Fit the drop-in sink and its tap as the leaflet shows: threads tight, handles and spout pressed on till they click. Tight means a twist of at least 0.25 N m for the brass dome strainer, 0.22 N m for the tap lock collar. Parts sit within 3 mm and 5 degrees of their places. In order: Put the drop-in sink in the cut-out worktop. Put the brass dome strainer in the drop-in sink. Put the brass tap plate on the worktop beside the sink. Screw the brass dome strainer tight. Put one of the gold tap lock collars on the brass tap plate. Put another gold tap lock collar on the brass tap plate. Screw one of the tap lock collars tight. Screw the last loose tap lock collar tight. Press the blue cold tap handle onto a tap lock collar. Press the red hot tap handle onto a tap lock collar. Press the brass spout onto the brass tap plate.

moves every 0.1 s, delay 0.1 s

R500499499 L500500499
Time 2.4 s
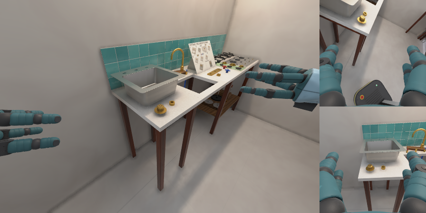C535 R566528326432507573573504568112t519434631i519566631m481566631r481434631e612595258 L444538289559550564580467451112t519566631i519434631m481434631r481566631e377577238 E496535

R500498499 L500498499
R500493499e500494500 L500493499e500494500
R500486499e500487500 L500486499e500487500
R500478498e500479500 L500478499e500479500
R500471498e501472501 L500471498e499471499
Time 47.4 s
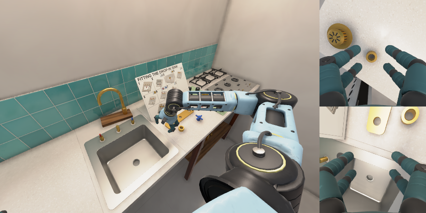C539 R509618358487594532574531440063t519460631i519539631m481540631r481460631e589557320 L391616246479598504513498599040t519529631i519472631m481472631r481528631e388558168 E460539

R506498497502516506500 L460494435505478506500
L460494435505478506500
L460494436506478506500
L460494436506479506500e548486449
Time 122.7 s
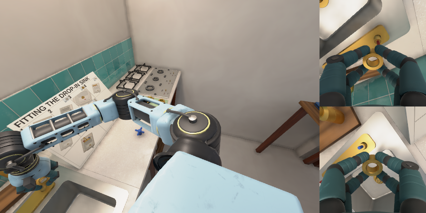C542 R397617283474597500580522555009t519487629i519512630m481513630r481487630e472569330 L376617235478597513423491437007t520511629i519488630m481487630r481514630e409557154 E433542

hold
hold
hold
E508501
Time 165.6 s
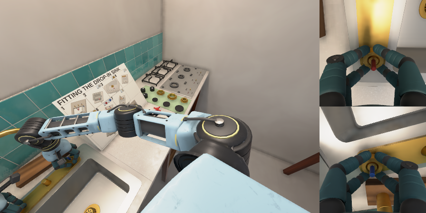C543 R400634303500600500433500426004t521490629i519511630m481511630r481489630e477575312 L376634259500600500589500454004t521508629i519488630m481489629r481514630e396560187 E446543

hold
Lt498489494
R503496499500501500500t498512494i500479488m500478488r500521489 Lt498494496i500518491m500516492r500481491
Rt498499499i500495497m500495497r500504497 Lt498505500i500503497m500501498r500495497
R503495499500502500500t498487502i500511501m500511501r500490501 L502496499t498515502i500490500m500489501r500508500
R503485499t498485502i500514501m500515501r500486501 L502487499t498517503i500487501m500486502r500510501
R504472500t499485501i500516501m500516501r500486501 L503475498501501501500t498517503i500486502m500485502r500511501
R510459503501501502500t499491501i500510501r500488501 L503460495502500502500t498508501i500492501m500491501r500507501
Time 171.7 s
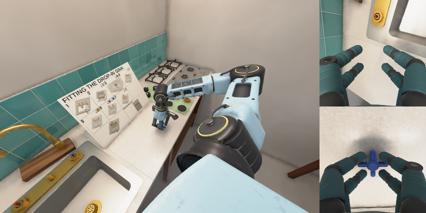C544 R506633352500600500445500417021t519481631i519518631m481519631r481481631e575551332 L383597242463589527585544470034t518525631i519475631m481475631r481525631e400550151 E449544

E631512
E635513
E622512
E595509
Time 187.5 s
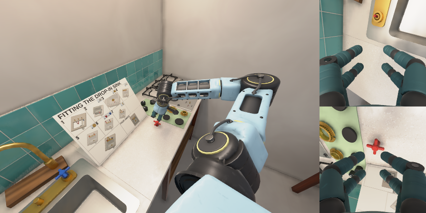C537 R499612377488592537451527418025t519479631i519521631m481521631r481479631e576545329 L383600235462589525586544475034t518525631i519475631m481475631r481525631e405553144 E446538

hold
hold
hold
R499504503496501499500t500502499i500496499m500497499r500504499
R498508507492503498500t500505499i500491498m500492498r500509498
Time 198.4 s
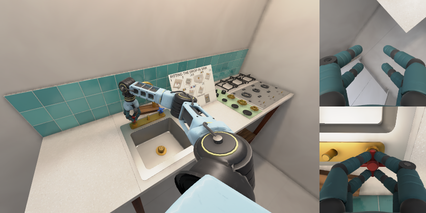C538 R459624383500600499414499448003t519491631i519510631m481509630r481490630e525571344 L383600234462589525586544475034t518525631i519475631m481475631r481525631e405553144 E446538

R501514499t500518491
R501516499i500473484m500475485
R501515500
R501518500
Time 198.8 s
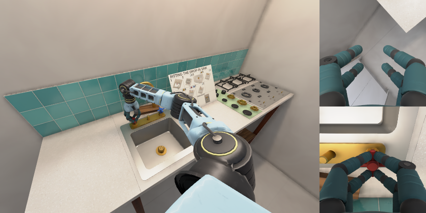C537 R459627384499600499414499448002t519491630i519509631m481509630r481491630e524572344 L383600235462589525586544475034t518525631i519475631m481475631r481525631e405553145 E446538

R501519500
R500517500
R501513500
R501508500
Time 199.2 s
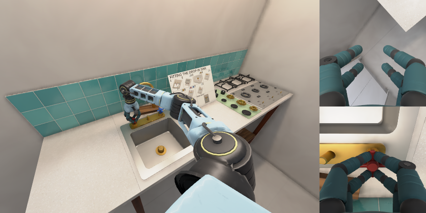C537 R458628385499600500414499448002t519491630i519509631m481508630r481491629e523573345 L382600235462589525586544475034t518525631i519475631m481475631r481525631e404553146 E446538

R501504500
R501501500
R501501500
hold
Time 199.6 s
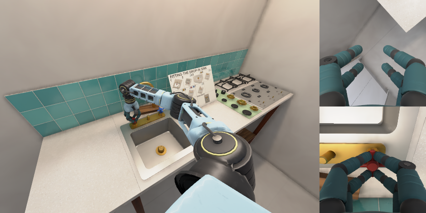C537 R459627384500600499414499448002t519491630i519509631m481508630r481491629e524572344 L382600235462589525586544475034t518525631i519475631m481475631r481525631e405553145 E446538

hold
Rt500518490i500473484m500476486r500525486
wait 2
R501500499t500516492i500476486m500479488r500522488
R500498499t500514493i500478488m500481490r500519490
R500497499t500513494i500480489m500483491r500518491
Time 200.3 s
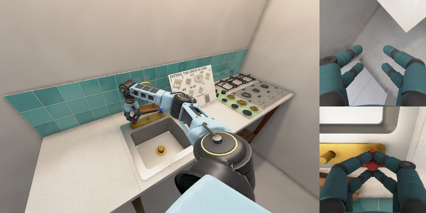C537 R459627384500600499414499448001t519491630i519509631m481508630r481491630e524572344 L383600234462589525586544475034t518525631i519475631m481475631r481525631e405553144 E446538

R501495499t500512495i500481490m500484492r500517492
R501495499i500482491r500516492
Rt500511495m500485493r500515493
Ri500483492
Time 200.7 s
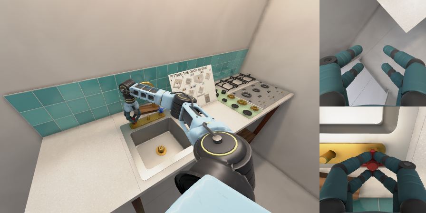C538 R459626383500600499414499448002t519491631i519509631m481509630r481491630e525572343 L383600234462589525586544475034t518525631i519475631m481475631r481525631e405553144 E446538

Rm500486493
Rt500508497i500487494m500491496r500510496
Rm500492496r500509496
Rt500500502i500499502m500501503r500500503
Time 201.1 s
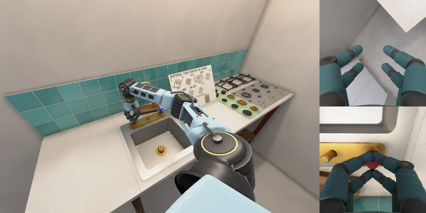C537 R459625384500600499414499448000t519494629i519505629m481505629r481494629e525572344 L383600234462589525586544475034t518525631i519475631m481475631r481525631e405553144 E446538

Rt500491502i500511502m500511503r500490503
R501501500500499500500t500479501i500521501m500521502r500479502
Ri500520500r500478500
Rr500485500
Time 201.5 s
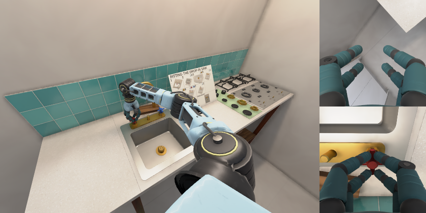C537 R459626384500600499415499448019t519482631i519517631m481517632r481483632e525572344 L383600234462589525586544475034t518525631i519475631m481475631r481525631e405553144 E446538

R501499499500500500500r500494500
Rr500499500
R501497498
R501488499
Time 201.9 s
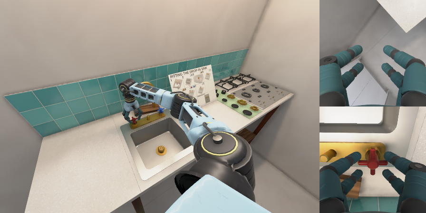C537 R459626384500600499415499448038t519473631i519527631m481527631r481473631e525572344 L383600234462589525586544475034t518525631i519475631m481475631r481525631e405553144 E446538

R501476498501499500500
R504464492503492501500
R508458483506483502500
R512461474509473503500
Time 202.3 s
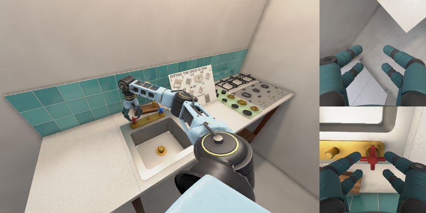C538 R460618382499600501417500444038t519473631i519527631m481527631r481473631e528569344 L383600234462589525586544475034t518525631i519475631m481475631r481525631e406553144 E446538

R515468468511466504500
R517474465513462503500
R517477464514460503500
R517479464514459502500
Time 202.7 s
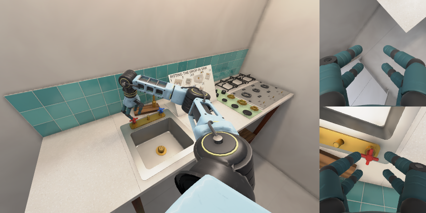C537 R464608374493599513441506419038t519473631i519527631m481527631r481473631e542565345 L383600234462589525586544475034t518525631i519475631m481475631r481525631e405553144 E446538

R517479464515459500500
R517479463516460499500
R517479463517461498500
R517479464517462498500
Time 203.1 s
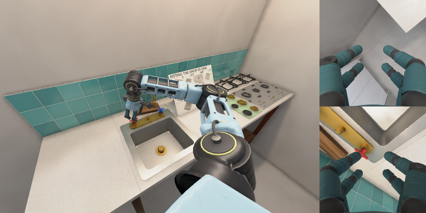C537 R469601363484596525481521404038t519473631i519527631m481527631r481473631e554560342 L383600234462589525586544475034t518525631i519475631m481475631r481525631e405553144 E446538

R516480466517463497500
R514483470515468497500
R511487476512475497500
R507492485507484498500
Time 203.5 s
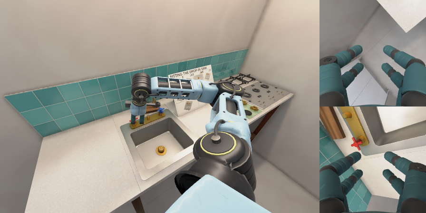C537 R473595353475591534518539410038t519473631i519527631m481527631r481473631e563555339 L383600235462589525586544475034t518525631i519475631m481475631r481525631e405553144 E446538

hold
hold
R501499499
R501499499
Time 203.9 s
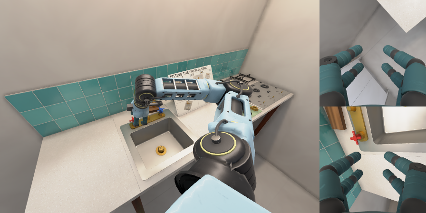C537 R474593351473589535528542414038t519473631i519527631m481527631r481473631e565554338 L383600235462589525586544475034t518525631i519475631m481475631r481525631e405553144 E446538

hold
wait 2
R499501498500498501500
R495503494498495501500
R488506489496489503500
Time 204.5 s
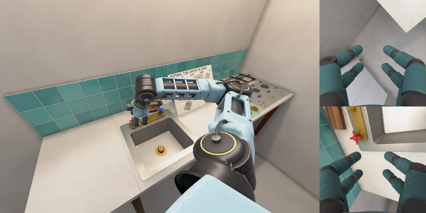C537 R474593350472589535528542414038t519473631i519527631m481527631r481473631e565554338 L383600235462589525586544475034t518525631i519475631m481475631r481525631e405553144 E446538

R480509482493482505500
R471511476491475508500
R464511469490469512500
R457508464490464517500
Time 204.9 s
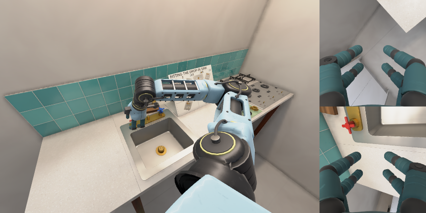C537 R467597345462590521543538418038t519473631i519527631m481527631r481473631e563555338 L383600235462589525586544475034t518525631i519475631m481475631r481525631e405553144 E446538

R451502461491461524500
R447495462492462531500e493505504
R445487466495465538500e493505504
R445479477500472544500e492505504
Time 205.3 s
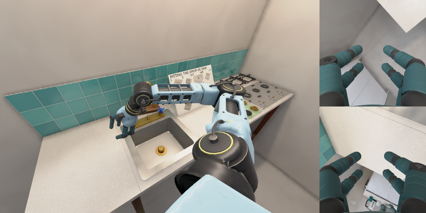C537 R453598333441581495563542434038t519473631i519527631m481527631r481473631e562557339 L383600235462589525586544475034t518525631i519475631m481475631r481525631e405553144 E446538

R446472493506481549500e491507505
R450468513513493551500e490506505
R458468536521506550500e489507504
R469472557530518545500e490508504
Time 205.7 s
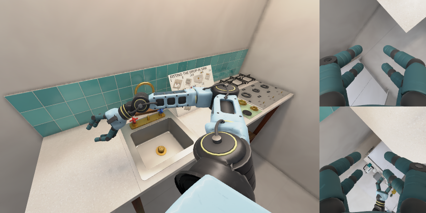C537 R435590328414545477550572452038t519473631i519527631m481527631r481473631e559559341 L383600235462589525586544475034t518525631i519475631m481475631r481525631e405553144 E446538

R483477574538529537500e490506504
R498484585545538526500e491506503
R513492591548545513500e491504503
R527500592549550500500e491503503
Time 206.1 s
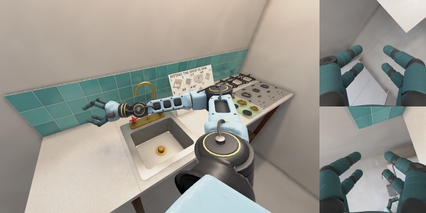C537 R426581348400505508503597478038t519473631i519527631m481527631r481473631e556561342 L383600234462589525586544475034t518525631i519475631m481475631r481525631e405553144 E446538

R539508590548553487500e491502503
R551516584544555476500e490503503
R560522576539555467500e491502503
R568525565533553459500e490501503
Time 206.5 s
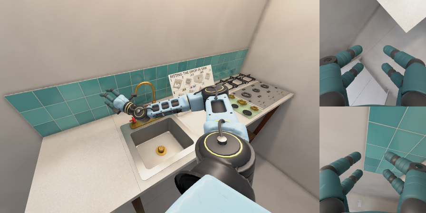C537 R438582381423492563516593532038t519473631i519527631m481527631r481473631e553562342 L383600234462589525586544475034t518525631i519475631m481475631r481525631e405553144 E446538

R572526554527551454500e490501503
R573525542520547451500e490500503
R571523531514543451500
R566520521509539453500
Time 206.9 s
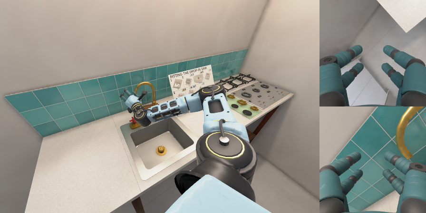C537 R458590398458496590567565535038t519473631i519527631m481527631r481473631e551562343 L383600234462589525586544475034t518525631i519475631m481475631r481525631e405553144 E446538

R560516513505534457500
R551512507502529463500
R542509503500524469500
R532506501499518476500
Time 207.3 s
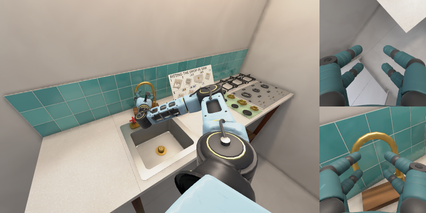C537 R480596405497499600598518503038t519473631i519527631m481527631r481473631e550562343 L383600234462589525586544475034t518525631i519475631m481475631r481525631e405553144 E446538

R522503499499512484500
R513501499499507491500
hold
hold
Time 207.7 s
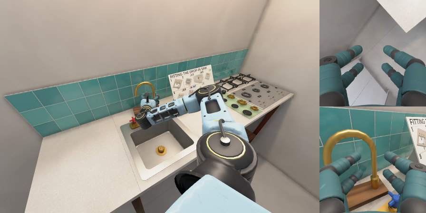C537 R487597405510500599599500490038t519473631i519527631m481527631r481473631e549563343 L383600234462589525586544475034t518525631i519475631m481475631r481525631e405553144 E446538

hold
hold
R501508507
R502518516e488501503
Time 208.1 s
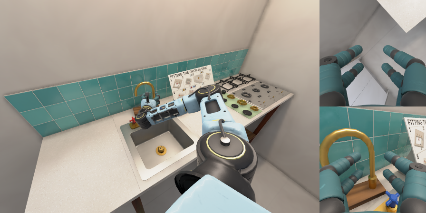C537 R487598405511500599599500489038t519473631i519527631m481527631r481473631e549563343 L383600234462589525586544475034t518525631i519475631m481475631r481525631e405553144 E446538

R502531528e483507503
R503539537e478510503
R504539541
R505533542
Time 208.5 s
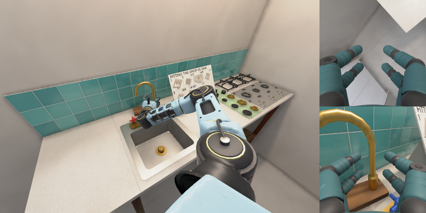C537 R488607414511499599599500489038t519473631i519527631m481527631r481473631e545564344 L383600234462589525586544475034t518525631i519475631m481475631r481525631e405553144 E446538

R505522538
R505513532
R504506521499500501500
hold
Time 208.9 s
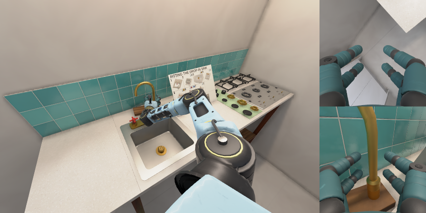C538 R489615427511499599599500489038t519473631i519527631m481527631r481473631e538568344 L383600234462589525586544475034t518525631i519475631m481475631r481525631e405553144 E446538

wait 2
R500499499
hold
Rt500505500i500495500m500495500r500506500
R500499498500500499500
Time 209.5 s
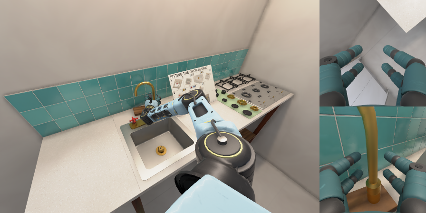C537 R489615428511500599599501489038t519473631i519527631m481527631r481473631e537569344 L383600234462589525586544475034t518525631i519475631m481475631r481525631e405553144 E446538

Ri500495500m500495500
Rt500504500i500495500m500495500r500506500
R500498499t500504500i500495500m500495500r500506500
Rt500504500i500495500m500495500r500506500
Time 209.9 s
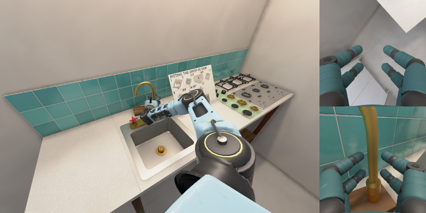C537 R489615428511500599599500489025t519479631i519520631m481520631r481481631e537569344 L383600234462589525586544475034t518525631i519475631m481475631r481525631e405553144 E446538

Rt500504500i500495500m500495500r500506500
Rt500504500i500495500m500495500r500506500
Rt500504500i500495500m500497500r500506500
Rt500504500i500499500m500500499r500501499
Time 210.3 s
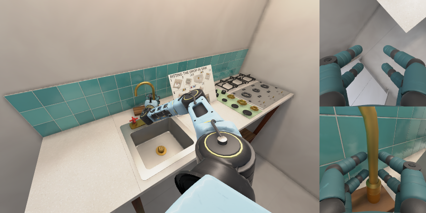C537 R489615428511500599599500489016t519484631i519516631m481517632r481485632e537569344 L383600234462589525586544475034t518525631i519475631m481475631r481525631e405553144 E446538

Rt500502500m500500499
Rt500510496i500482492m500481492r500519491
Rt500520489i500466480m500465480r500535479
Rt500528483i500456468m500456469r500543468
R501494498i500458469
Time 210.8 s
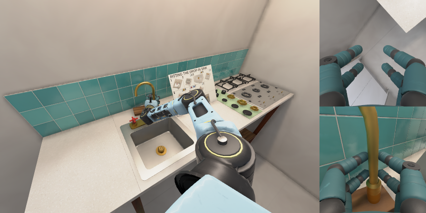C538 R489615428511500599599500489012t519487630i519515631m481515631r481487631e537569344 L383600234462589525586544475034t518525631i519475631m481475631r481525631e405553144 E446538

R501484498
R500473498
R501464499
R498461495501497501500
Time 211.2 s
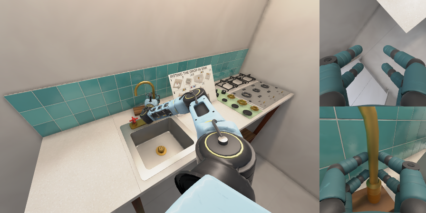C538 R489612427511501599599499489011t519487630i519514631m481515631r481488631e539567344 L383600234462589524586544475034t518525631i519475631m481475631r481525631e405553144 E446538

R493462488501494501500
R484469478501488501500
R476478468501483500500
R470485460501479500500
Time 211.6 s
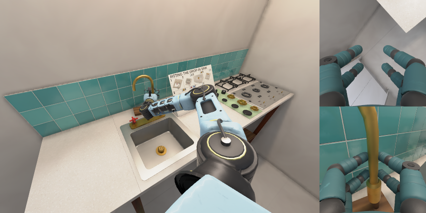C538 R487601425506500600600500494011t519487630i519514631m481515631r481488631e545563344 L383600234462589525586544475034t518525631i519475631m481475631r481525631e405553144 E446538

R466488456500476500500
R465490454500475501500
R465490453500475501500
R465491453500475501500
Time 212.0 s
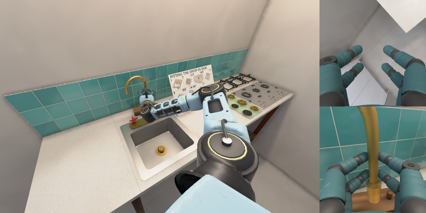C538 R476597412482500598598499518011t519487630i519514631m481515631r481488631e553561342 L383600234462589525586544475034t518525631i519475631m481475631r481525631e405553144 E446538

R465491454500475500500
R464491454500475500500
R464491455500475500500
R464492454500474501500
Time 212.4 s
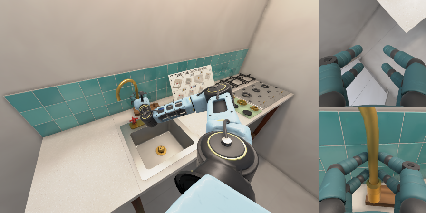C538 R465594398456500590590500544011t519487630i519514631m481515631r481488631e557560341 L383600234462589525586544475034t518525631i519475631m481475631r481525631e405553144 E446538

R464492454500474501500
R465492454500474500500
R464492455500475500500
R464491455500475500500e496497503
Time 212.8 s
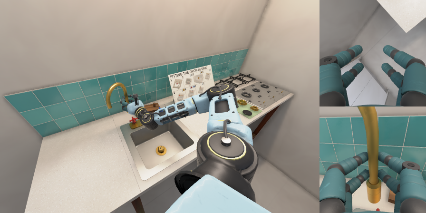C538 R451591382431500572572499569011t519487630i519514631m481515631r481488631e559560340 L383600234462589525586544475034t518525631i519475631m481475631r481525631e405553144 E446538

R464492455499474500500e493497503
R464491455499474500500
R464492455499474500500
R464492455500475500500
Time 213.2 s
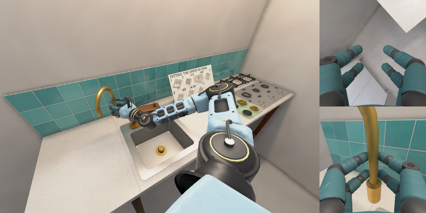C538 R439589368414500551551500586011t519487630i519514631m481515631r481488631e557559341 L383600234462589525586544475034t518525631i519475631m481475631r481525631e405553144 E446538

R463492455500474500500
R463492455500474500500
R463492455499474500500
R464492456499475499500
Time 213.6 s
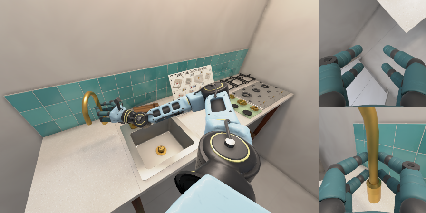C537 R427586353403499526526499597011t519487630i519514631m481515631r481488631e551559343 L383600234462589525586544475034t518525631i519475631m481475631r481525631e405553144 E446538

R464492456499475499500e470501507
R464492456500475499500
R463493456500475499500
R465493459500477499500
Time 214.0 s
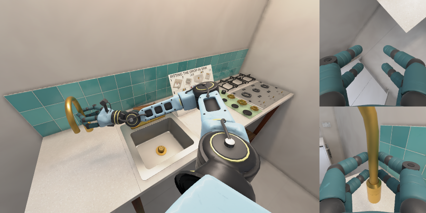C537 R415584339400500498498499600011t519487630i519514631m481515631r481488631e542560345 L383600234462589525586544475034t518525631i519475631m481475631r481525631e405553144 E446538

R470494464499480499500t500525485i500458469r500541470
R478495473499485499500
hold
R496498492
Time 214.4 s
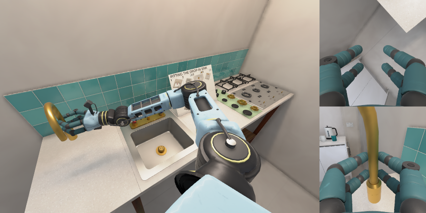C537 R406582328403500477477500597011t518487630i519514631m481515631r481488631e532559346 L383600234462589525586544475034t518525631i519475631m481475631r481525631e406553144 E446538

hold
hold
hold
hold
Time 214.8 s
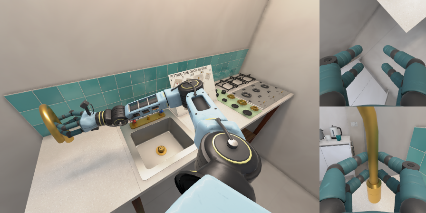C537 R405582327403500475475500597011t518487629i519514631m481515631r481488631e532558346 L383600234462589525586544475034t518525631i519475631m481475631r481525631e405553144 E446538

B498494498
B496484495
B492472491
B489462487
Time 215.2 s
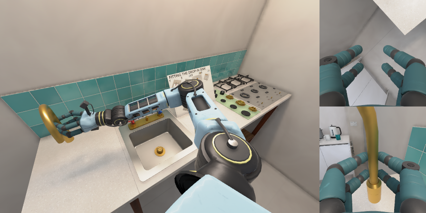C537 R406582327403501475475499597011t518487629i519514630m481515631r481488631e532558347 L384600235462589525586544475034t518525631i519475631m481475631r481525631e406553144 E446538

B486453483
B485445480
B483440479
B482437478
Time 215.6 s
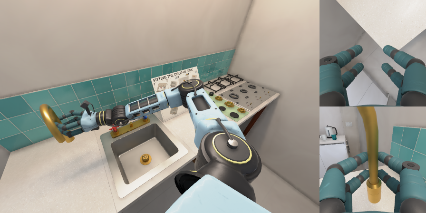C537 R406582327403500475475500597011t518487629i519514630m481515631r481488631e532558346 L383600235462589525586544475034t518525631i519475631m481475631r481525631e406553144 E446538

B481436478
B481437478
B483441480
B485447481
